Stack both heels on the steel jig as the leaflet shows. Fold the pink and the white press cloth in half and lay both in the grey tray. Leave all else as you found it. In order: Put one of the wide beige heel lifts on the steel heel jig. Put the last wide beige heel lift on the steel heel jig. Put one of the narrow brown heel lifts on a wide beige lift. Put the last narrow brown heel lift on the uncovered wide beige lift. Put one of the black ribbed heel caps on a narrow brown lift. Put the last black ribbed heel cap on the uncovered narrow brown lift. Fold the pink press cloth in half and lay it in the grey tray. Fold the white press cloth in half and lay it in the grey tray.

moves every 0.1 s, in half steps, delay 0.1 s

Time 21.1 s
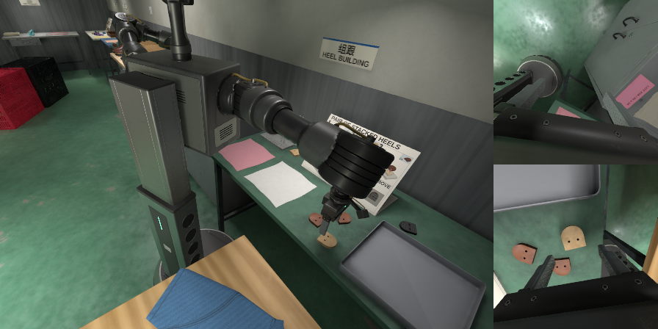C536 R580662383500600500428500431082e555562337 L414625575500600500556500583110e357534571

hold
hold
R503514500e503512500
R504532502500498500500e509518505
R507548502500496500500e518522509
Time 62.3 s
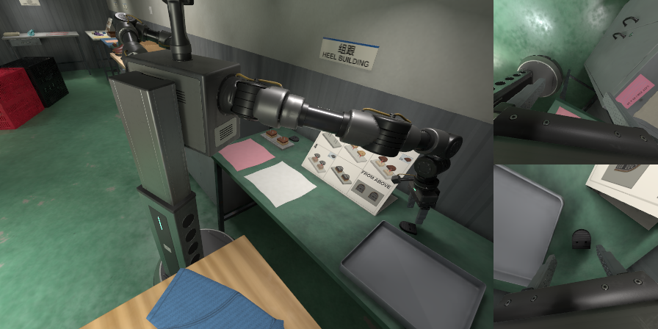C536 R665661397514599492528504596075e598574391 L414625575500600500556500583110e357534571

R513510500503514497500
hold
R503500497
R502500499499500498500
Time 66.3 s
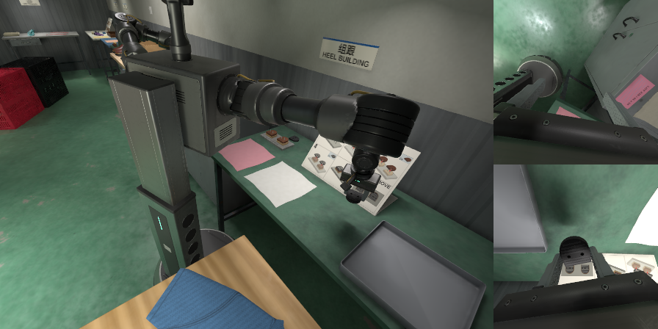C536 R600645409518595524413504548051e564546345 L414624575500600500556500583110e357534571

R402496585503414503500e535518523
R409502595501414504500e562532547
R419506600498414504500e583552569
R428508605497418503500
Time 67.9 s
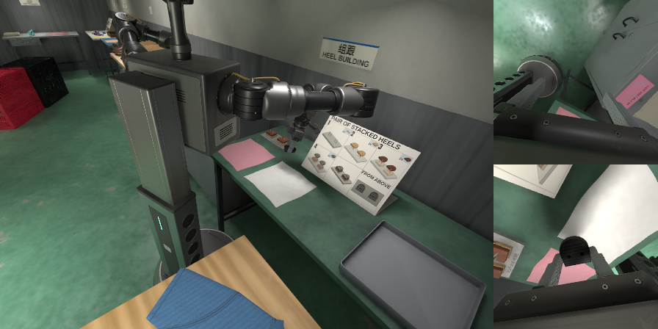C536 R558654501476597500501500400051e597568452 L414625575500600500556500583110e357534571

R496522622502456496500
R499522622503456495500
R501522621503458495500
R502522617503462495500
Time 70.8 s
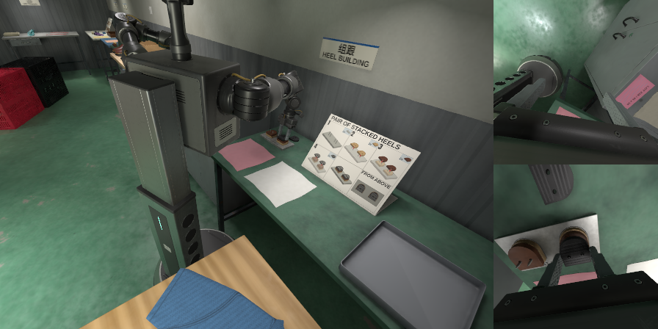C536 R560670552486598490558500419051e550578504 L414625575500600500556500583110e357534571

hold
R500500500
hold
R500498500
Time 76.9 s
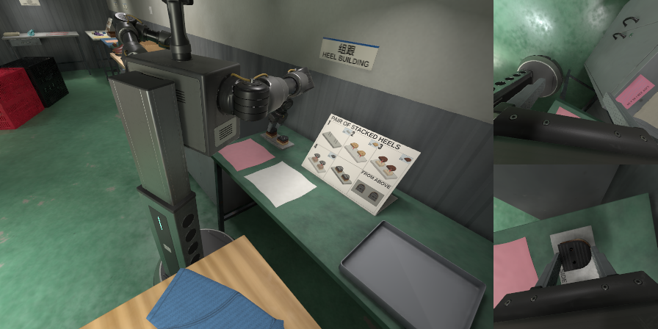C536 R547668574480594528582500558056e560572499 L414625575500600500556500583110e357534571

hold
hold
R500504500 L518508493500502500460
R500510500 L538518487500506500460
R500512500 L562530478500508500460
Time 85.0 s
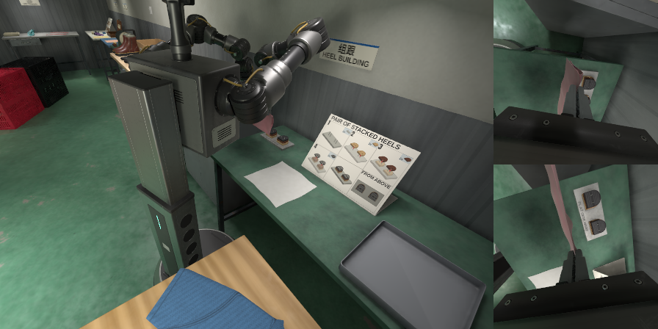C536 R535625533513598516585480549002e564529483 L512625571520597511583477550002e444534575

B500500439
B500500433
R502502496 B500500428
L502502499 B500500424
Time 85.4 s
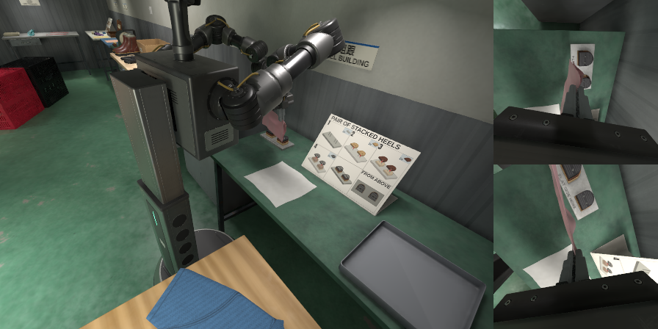C536 R551625515516598514592480533002e569528460 L535625556521597508591478534002e468534572

B500500422
B500500421
R499502496 B500500424
B500500427
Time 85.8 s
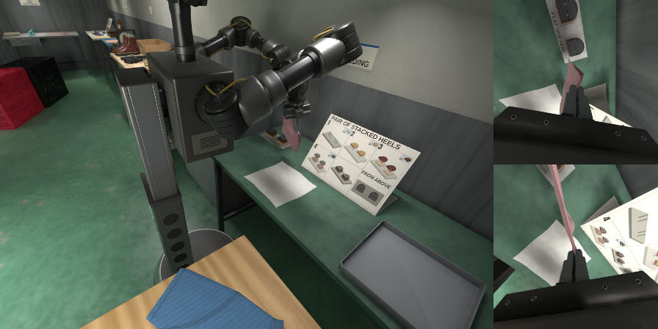C536 R566625487518598510598481511002e570528430 L560625532522597503597478512002e499534563

B500500430
B500500436
B499500443
B499500453
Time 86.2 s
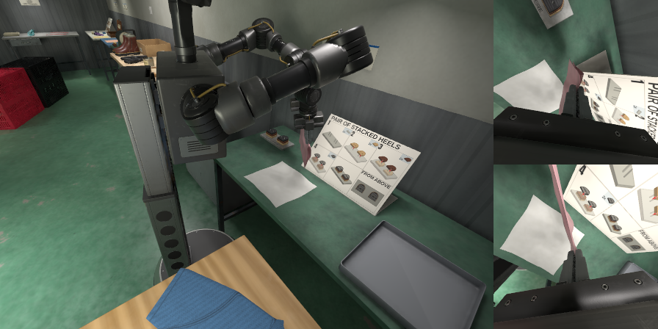C536 R573625458520598505597481488002e563528399 L578625502522597497597478489002e527534545

L495500504 B500500462
R497500503 L497500505 B500500472
B500500483
R500502503 L499504506 B501500492
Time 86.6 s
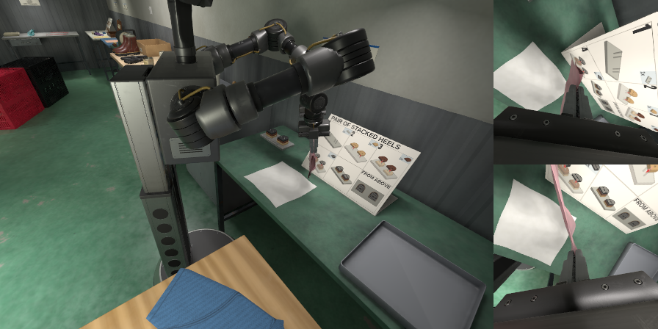C536 R574625444521598503595481477002e559528389 L583625487522597495595478479002e536534538

B509500487
B520499471
R506504495 L506504498 B529499456
B531498453
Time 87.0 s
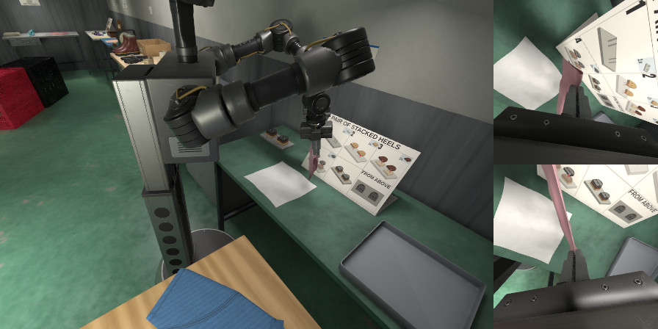C536 R576624439522598501594480473002e560528384 L588624482522597493594477474002e545534534

B528499458
B519499472
B507500488
R486494509 L486494511 B501500488
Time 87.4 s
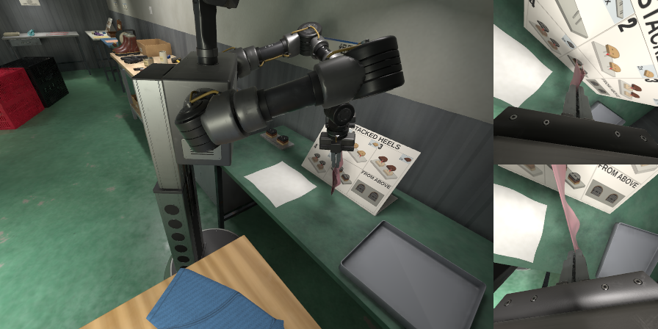C536 R590626422520598500590481461002e564528371 L607626463520598492590478463002e567534522

B499500475
R496500495 L499500498 B499500459
B500500446
B501500438
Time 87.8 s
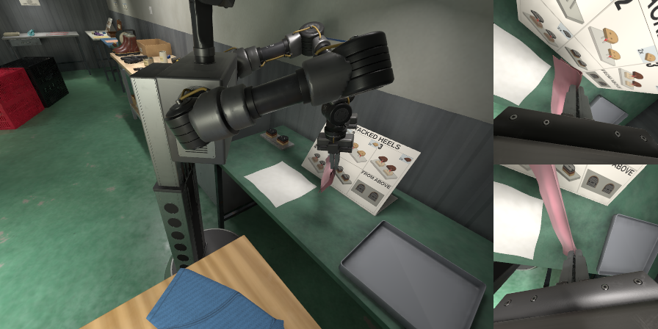C536 R585625413521598497586480454002e556528360 L606625452520597489586477455002e575534510

L500500497 B500500431
B500500429
R493496501 B500500428
L498500501 B500500430
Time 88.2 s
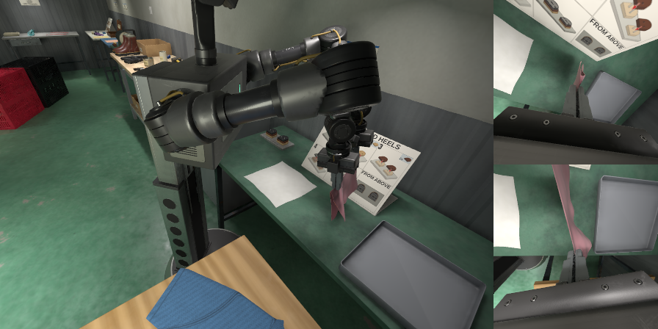C536 R577625386520598493575480436002e536528341 L605625421517597485575477438002e587534483

B499500437
B500500444
L501500504 B500500456
R498498504 L501498507 B500500470
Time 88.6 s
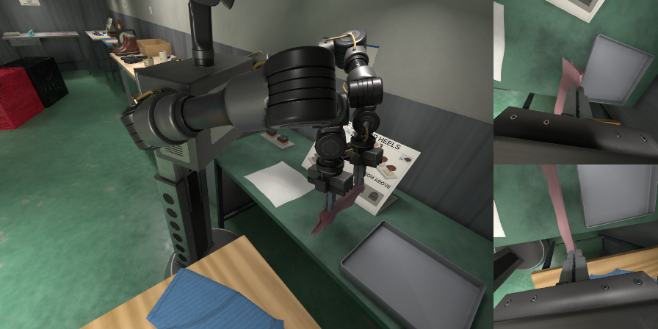C536 R566625367518598490563481425002e521528332 L600625396515597483564478426002e592535465

R499498506 B500500485
R502500506 L504500507
L505502506
hold
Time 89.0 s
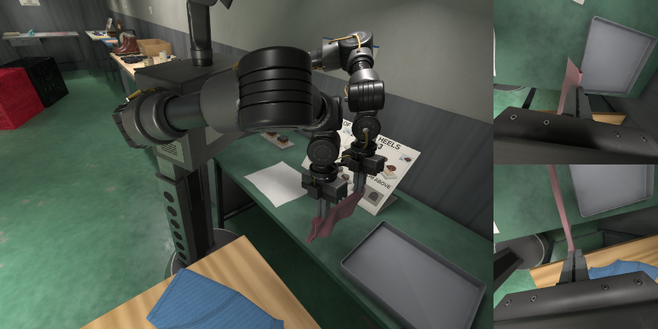C536 R561625362518598489558480421002e515528329 L597625389514597482559478423002e593534458

hold
hold
R499500498
R500500500 L500500500
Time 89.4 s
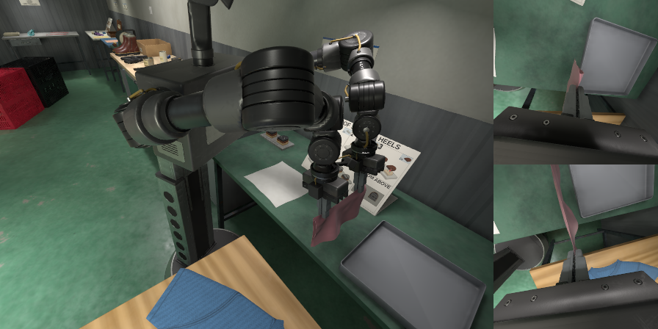C536 R562625362518598489559480421002e515528329 L597625389514597482559477423002e593534458

hold
hold
R516504495497500497500 L517504496497500497500
R537508488496500493500 L538508490493500495500
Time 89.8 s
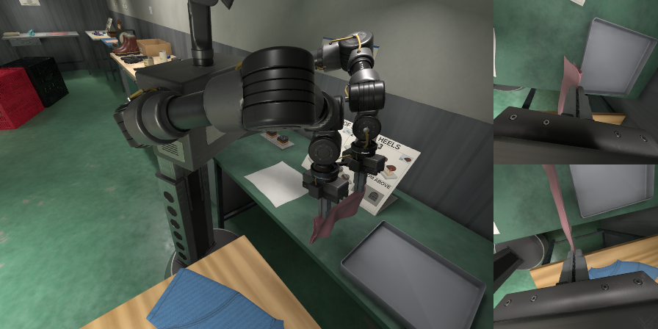C536 R562625362518598489559480421002e516528329 L597625389514597482559477423002e593535458

R560512479495500491500 L561514483491498492500
R578516475494500489500 L578518478490498490500
R594520470491500486500 L594520472486498489500
R604522466489500483500 L602522470483498485500e511536504
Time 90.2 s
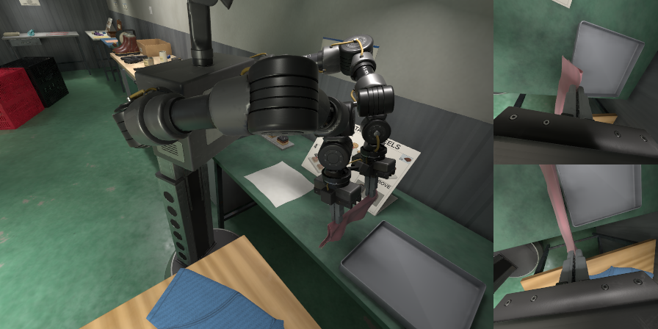C536 R576628357524596485557473422002e520533333 L611628384519595475559469425002e595541459

R607524464488500482500 L607524470482498484500e509538498
R607522464489500480500 L607524470482498484500
R597518467490500482500 L598520471483498485500
R584516473490502485500 L583516476487498487500
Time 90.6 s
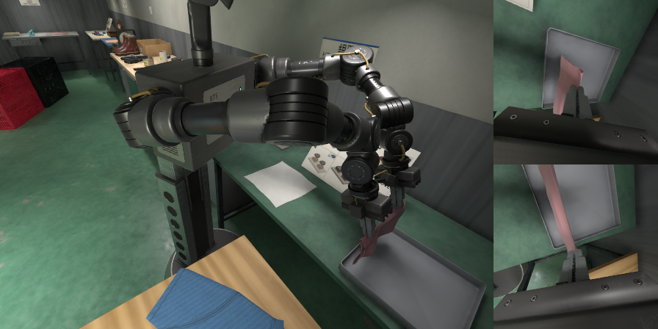C536 R595632351534592478554462425002e525540338 L630633378527590465556456430002e596547458

R563512479493502488500e518542522 L566512482491498489500
R544508485495500491500e513536513 L547508488492500491500
R524504488 L525504493
R509502495497500497500 L512502498497498497500
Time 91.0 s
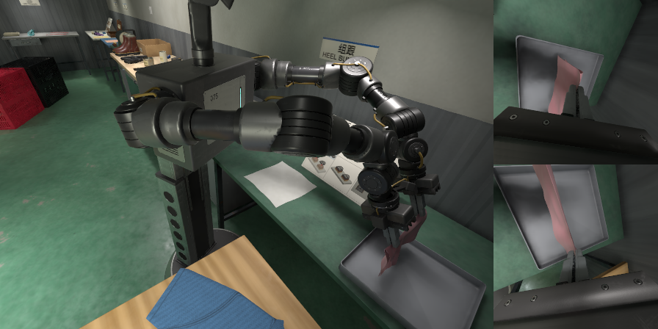C536 R609635346541587474550455426002e529548343 L644636374533585459553447434002e597554455

hold
hold
hold
R500500497
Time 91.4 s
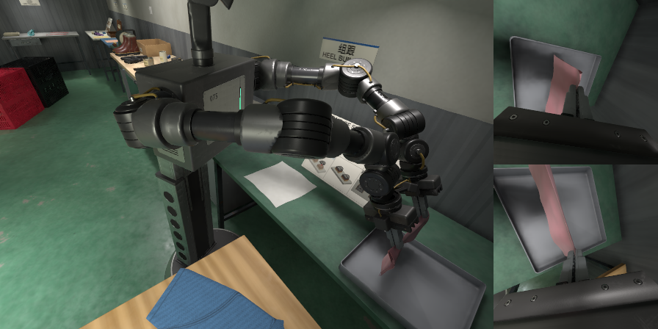C536 R611636346542587473549453427002e530549344 L645636373534584458553446435002e597555455

L500500500500500500500
hold
hold
L501498502
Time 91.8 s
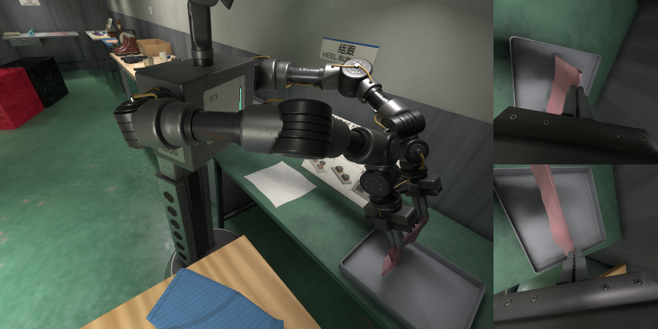C536 R611636345542587473549453427002e530550344 L645636373534584458553446435002e597555455

hold
hold
hold
hold
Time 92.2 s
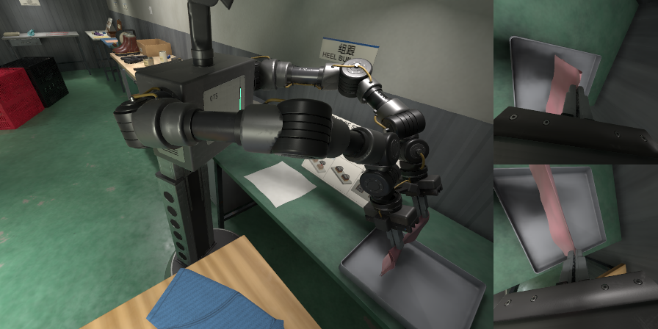C536 R611636345542587473549453427002e530550344 L645636373534584458553446435002e597555455

hold
R510498484496502495500 L514500486492500494500
R525500467491502492500e505518503 L527500467483500485500
R542502447484504487500e505536503 L544504449475500479500
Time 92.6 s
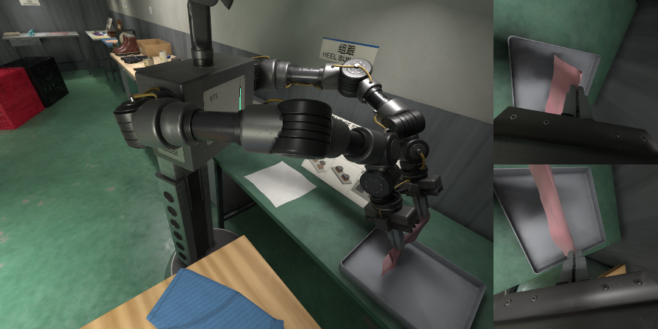C536 R612635343544585471548451427002e530551344 L647636371537581455551442437002e597558455

R553506436480504485500e509554508 L553508439470500473500
R552526434482504484500e511564514 L555526437470498473500
R543548445483504485500e508576516 L545546448473498476500
R516570479492502494500e502576509 L518570480488500489500
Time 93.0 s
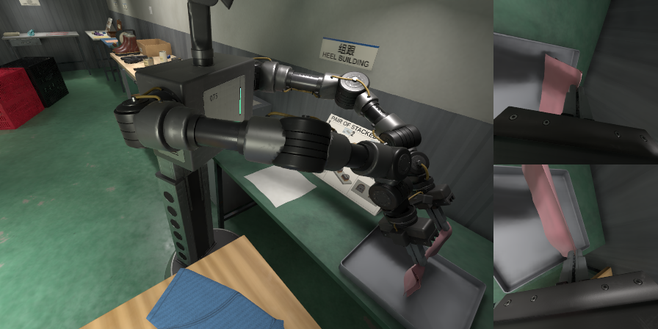C536 R622639331551576460541438433002e532564347 L657640359549564440540423451002e595573450

R488582510503500503500 L489580514505500503500
R467584535510498510500 L468582539518498516500
R458574547514496511500 L460574549525498521500
R454568551517496515500 L455568552529500523500
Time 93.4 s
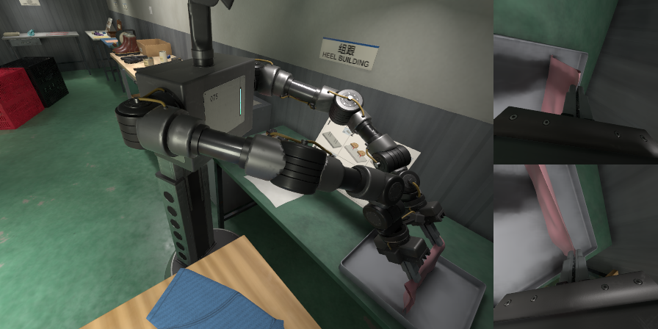C536 R621654332549578461542440432002e532573348 L655654361547567442542425448002e593579449

R452564549517496515500 L455564552529500523500e495496491
R455556550516498513500 L458556550525500521500
R457550548513498513500 L460550549524500519500
R458546547513496513500 L459546551524498519500
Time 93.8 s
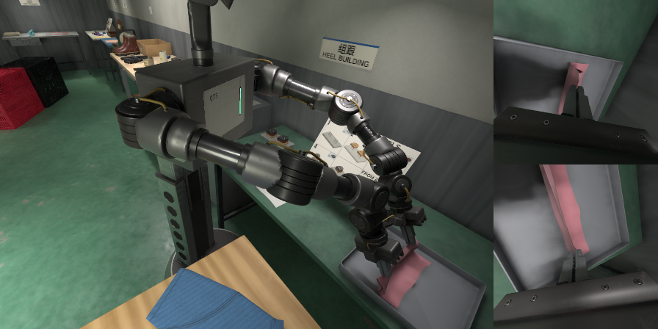C536 R612667343543586472549452427002e531578346 L647667371536583456552444436002e593579448

R460542546512496511500 L460542549521498516500
R465534536509498508500 L468534539517500515500
R475526526508500506500 L476526530513500513500
R486514514 L485514517508500506500
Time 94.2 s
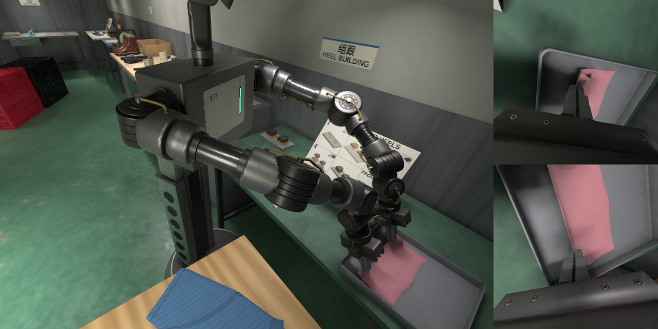C536 R604675353537591480554462425002e530582345 L639676381525592469558460429002e592580448

hold
hold
L501500502
R497500500500500500512 L501500502500500500512
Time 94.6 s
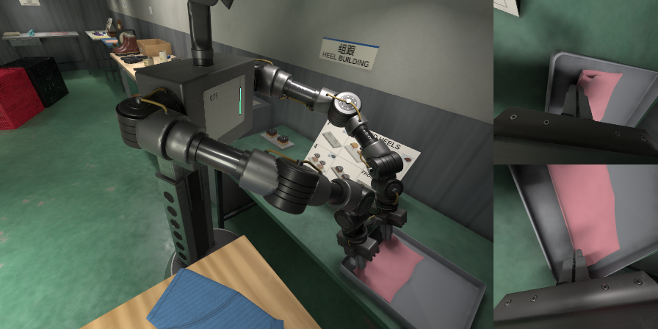C536 R603677355536592482554464424002e529583345 L637678383523593472559464428002e592581448

hold
R499500498
hold
R498496501500500500504 L497496500500500500504
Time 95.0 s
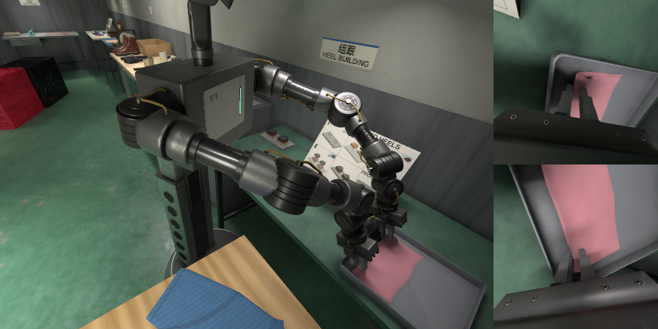C536 R602677354536592482554464424014e529583345 L637678383523593472559464428014e592581448

R494480505 L493480504
R483460511501500502520 L484460508500500500520
R460442527503504503500 L466442518504506502500e522438533
R435438543502512506500 L445438527505514503500e524428539
